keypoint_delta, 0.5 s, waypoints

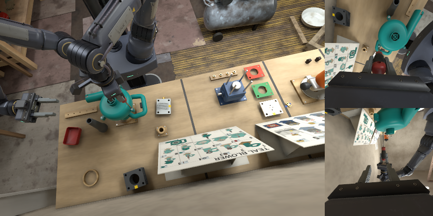R -488 552 222, 100 7 1, -1 1 100, 45. L -220 538 257, 0 100 0, -46 0 89, 32. Base. Camera 888, -10 93 34, 99 10 0

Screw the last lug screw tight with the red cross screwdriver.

R500500500 L502509499491500479510500520 B500500500
